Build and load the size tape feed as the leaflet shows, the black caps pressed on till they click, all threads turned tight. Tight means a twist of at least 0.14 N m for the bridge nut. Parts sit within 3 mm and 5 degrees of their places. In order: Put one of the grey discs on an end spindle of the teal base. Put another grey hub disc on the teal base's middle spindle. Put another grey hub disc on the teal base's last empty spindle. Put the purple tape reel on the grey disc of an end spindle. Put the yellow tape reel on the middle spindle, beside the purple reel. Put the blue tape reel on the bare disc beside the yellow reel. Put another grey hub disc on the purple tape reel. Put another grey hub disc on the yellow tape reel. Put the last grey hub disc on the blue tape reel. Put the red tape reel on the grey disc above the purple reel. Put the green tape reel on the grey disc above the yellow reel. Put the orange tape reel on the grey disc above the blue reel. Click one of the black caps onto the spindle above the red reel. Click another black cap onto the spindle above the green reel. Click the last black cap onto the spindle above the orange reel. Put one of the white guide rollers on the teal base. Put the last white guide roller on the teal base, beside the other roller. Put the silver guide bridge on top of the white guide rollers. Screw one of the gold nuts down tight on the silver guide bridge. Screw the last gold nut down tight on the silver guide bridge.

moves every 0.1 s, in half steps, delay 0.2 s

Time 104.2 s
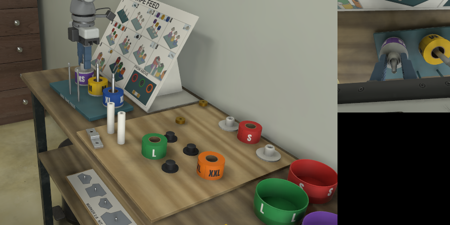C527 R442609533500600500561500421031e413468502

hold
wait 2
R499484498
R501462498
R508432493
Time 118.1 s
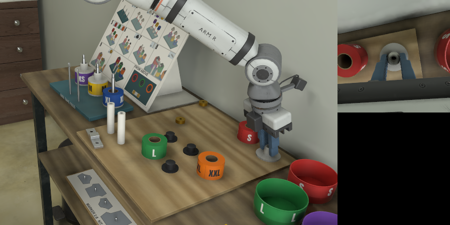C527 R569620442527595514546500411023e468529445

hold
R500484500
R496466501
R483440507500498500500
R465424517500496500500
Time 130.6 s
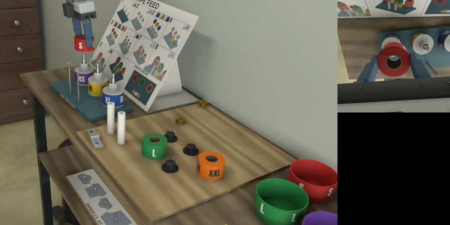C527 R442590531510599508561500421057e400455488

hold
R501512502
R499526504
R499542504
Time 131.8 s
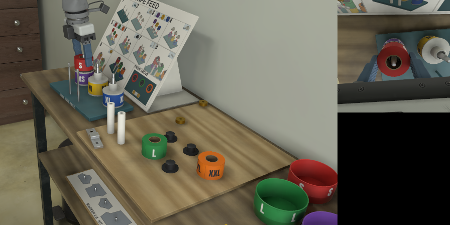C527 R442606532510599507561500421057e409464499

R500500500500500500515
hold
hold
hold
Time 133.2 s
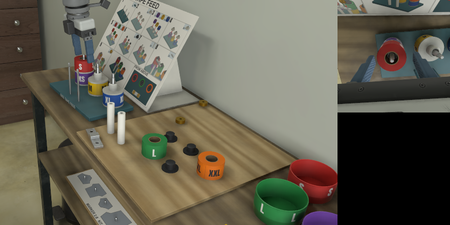C527 R443600531510599507561500421072e406460494

R558496409
R560500409497500503500
R558500407
R558500407497502503500
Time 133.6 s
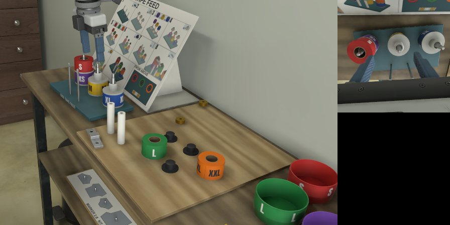C527 R454594513508600506561500421075e409457483

R560502407
R560502407496500501500
R560502407
R560500409497500503500
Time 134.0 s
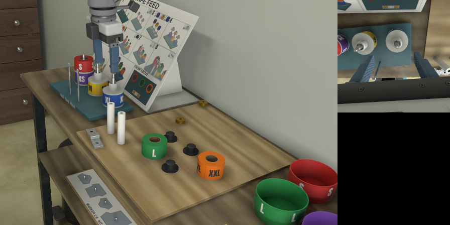C527 R466594493505600505561500421075e416458473

R560500407
R560502407
R560508407496500501500
R558516409497500503500
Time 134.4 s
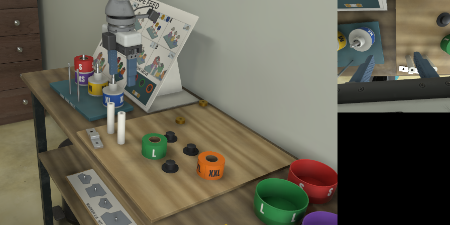C527 R479594473503600503561500421075e423461464

R558530414497500503500
R554540417
R546546425496500501500
R540548438
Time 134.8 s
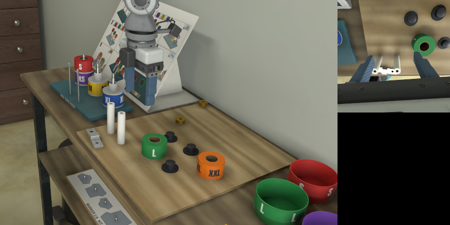C527 R491598453501600502561501421075e432467454

R527540458498500501500
R515526475
R507510489
R503502497
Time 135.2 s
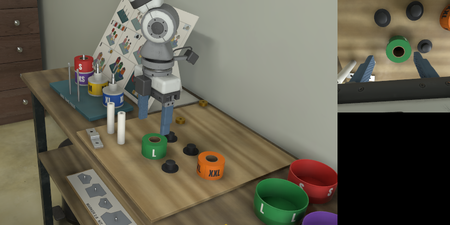C527 R500607439500600500561500421075e442477447

hold
hold
R498516501
R498534501
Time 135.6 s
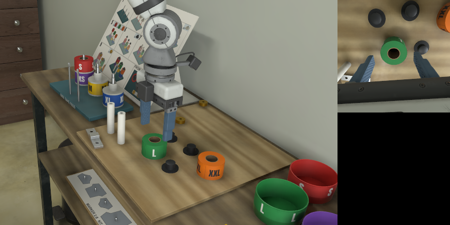C527 R501609437500600500561500421075e443478446

R500544500
R502542499500500500474
R498528499
R498512499
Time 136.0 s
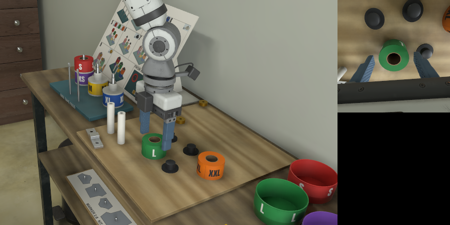C527 R501616437500600500561500421075e446482446

R500502500
hold
hold
hold
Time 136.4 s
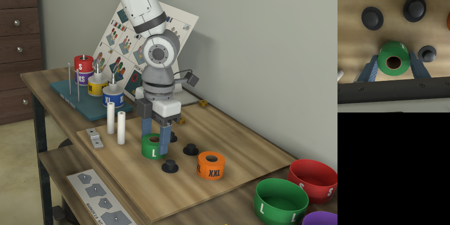C527 R501619437500600500561500421057e448484445

hold
R500484500
R497464505
R486442523
R472430544
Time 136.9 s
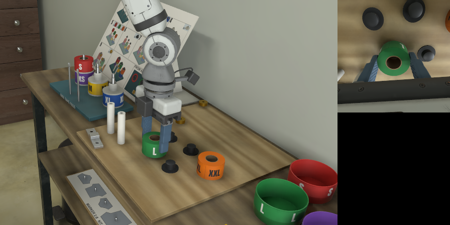C527 R501618437500600500561500421057e448483445

R459436565
R451450580
R447464589
R446470591
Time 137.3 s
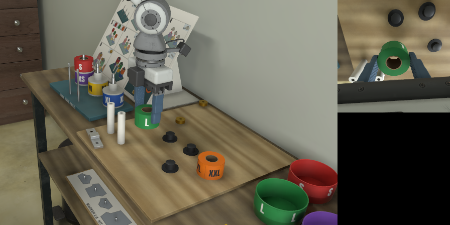C527 R494603448501600500561499421057e438473451

R444472590
R444472590
R444472592
R446472591
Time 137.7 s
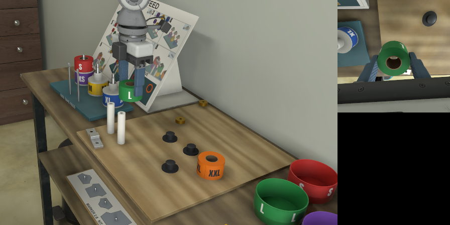C527 R482597468501600500561499421057e428464462

R446472590
R446474590
R444480592500500500500
R445486594
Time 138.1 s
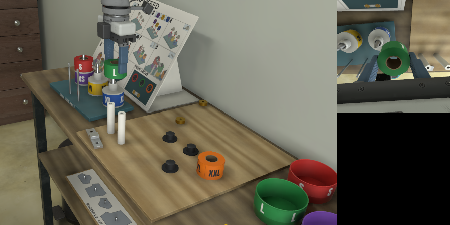C527 R470591488500600500561500421057e418459471

R449496586
R454504576501500502500
R469508555
R481508533
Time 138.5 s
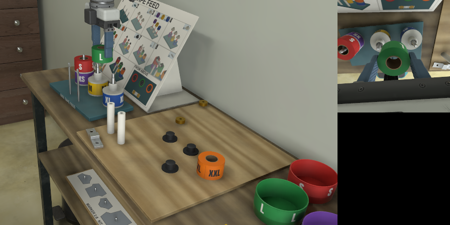C527 R460588506501600499561499421057e410457479

R491506513
R497502503
hold
hold
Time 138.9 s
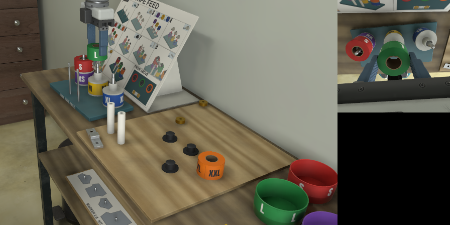C527 R455590514500600500561500421057e409457483

R502510499
R502524499
R502542499
R500554500
R500552500
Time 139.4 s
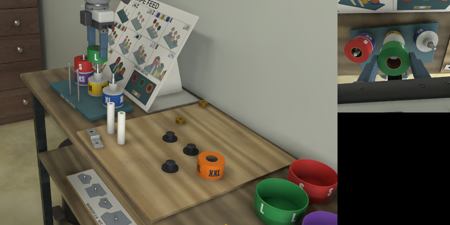C527 R455593514500600500561500421057e411459484

R500542500
R500530500
R500522500
R500512500
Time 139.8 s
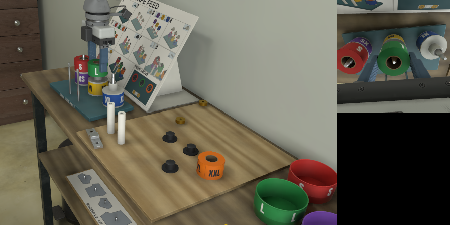C527 R455604514500600500561500421057e418464489

hold
hold
R499500498500500500516
hold
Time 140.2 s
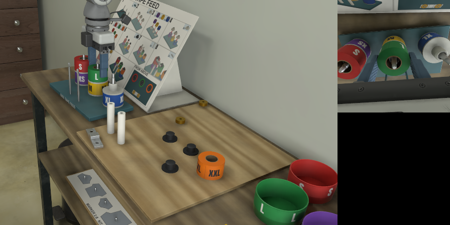C527 R455607514500600500561500421057e420466491

R500500500
hold
hold
hold
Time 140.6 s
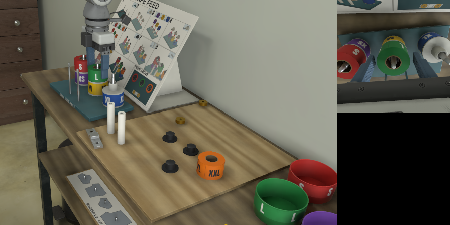C527 R455607514500600500561500421073e420466490

R500484500
R503466497
R517450480
R533444459500500500503
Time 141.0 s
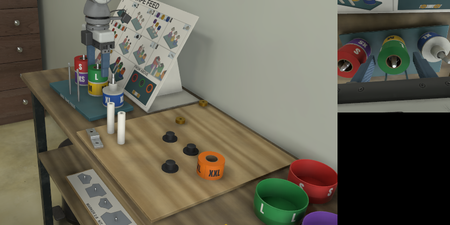C527 R455604514500600500561500421073e419465490

R552460438
R563482425
R568496419
R569500418
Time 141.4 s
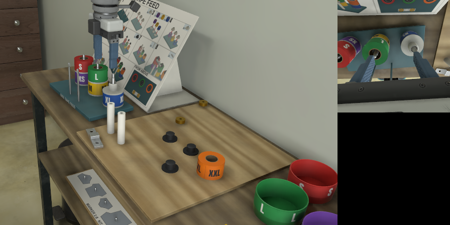C527 R464595504500600500561500421076e416460481

R569500418
R568500419
R568502419
R569500418
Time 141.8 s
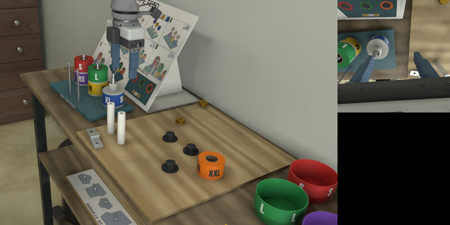C527 R479595486500600500561500421076e423462472

R569500418
R568500419
R568500419
R569500418
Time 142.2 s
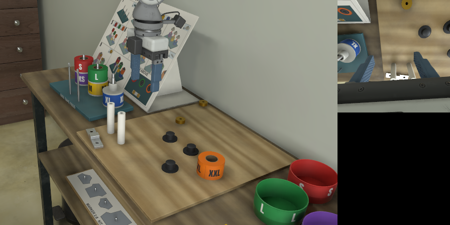C527 R492595470500600500561500421076e431467463

R569502418
R568502419
R568508421
R568516421
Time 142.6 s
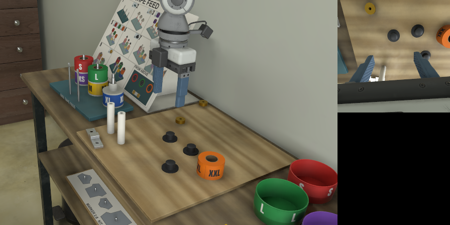C527 R509595450500600500561500421076e439473454

R566528422
R561538425
R554546436
R545546447
